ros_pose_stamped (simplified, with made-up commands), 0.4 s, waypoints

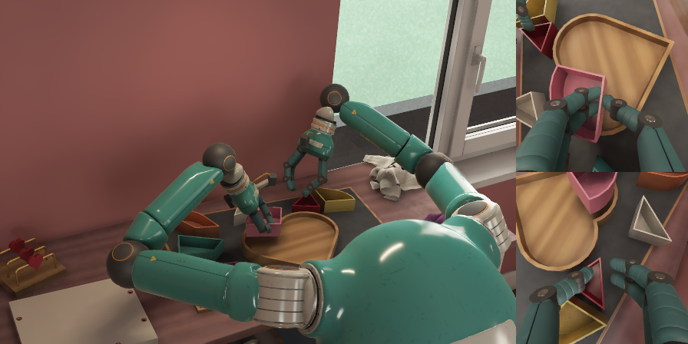R 590 -102 82, -19 47 -86, 88 47 6, 22, tips 0 -20 146, 12 19 147, -12 19 147. L 481 53 82, -4 -51 -86, -94 30 -13, 0, tips 0 7 144, 12 -7 146, -12 -6 147. Base. Camera -900 895 1211, 74 -43 -52, -48 -87 5
right_pose: {position: {x: 0.5900, y: -0.1024, z: 0.0816}, orientation: {x: -0.489, y: -0.831, z: -0.160, w: 0.209}}
right_gripper: {position: 0.0216}
right_thumb: {thumb_x: 0.0000, thumb_y: -0.0199, thumb_z: 0.1456}
right_index: {index_x: 0.0115, index_y: 0.0188, index_z: 0.1465}
right_middle: {middle_x: -0.0115, middle_y: 0.0188, middle_z: 0.1465}
left_pose: {position: {x: 0.4808, y: 0.0527, z: 0.0822}, orientation: {x: 0.553, y: -0.789, z: 0.205, w: 0.171}}
left_gripper: {position: 0.0000}
left_thumb: {thumb_x: 0.0000, thumb_y: 0.0072, thumb_z: 0.1445}
left_index: {index_x: 0.0115, index_y: -0.0067, index_z: 0.1461}
left_middle: {middle_x: -0.0115, middle_y: -0.0063, middle_z: 0.1466}
base: {forward: 0.0000, left: 0.0000, turn_left: 0.000}

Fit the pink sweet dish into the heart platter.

right_pose: {position: {x: 0.5899, y: -0.1023, z: 0.0817}, orientation: {x: -0.489, y: -0.831, z: -0.160, w: 0.209}}
right_gripper: {position: 0.0217}
right_thumb: {thumb_x: 0.0000, thumb_y: -0.0199, thumb_z: 0.1457}
right_index: {index_x: 0.0115, index_y: 0.0187, index_z: 0.1469}
right_middle: {middle_x: -0.0115, middle_y: 0.0187, middle_z: 0.1469}
left_pose: {position: {x: 0.4800, y: 0.0527, z: 0.0694}, orientation: {x: 0.549, y: -0.788, z: 0.222, w: 0.169}}
left_thumb: {thumb_x: 0.0000, thumb_y: -0.0159, thumb_z: 0.1299}
left_index: {index_x: 0.0115, index_y: 0.0123, index_z: 0.1362}
left_middle: {middle_x: -0.0115, middle_y: 0.0136, middle_z: 0.1353}
